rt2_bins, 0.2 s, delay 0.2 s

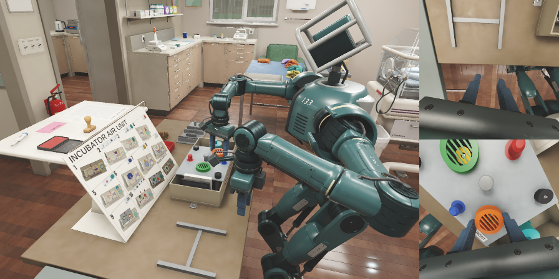R 416 -6 97, 0 0 -100, 83 -56 0, 53. L 328 390 154, -1 -1 -100, -34 -94 1, 33. Base. Camera 377 952 630, 7 -89 -45, -100 -9 2

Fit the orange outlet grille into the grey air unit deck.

0 128 129 129 127 129 128 156 128 128 128 128 128 128 178 128 128 128
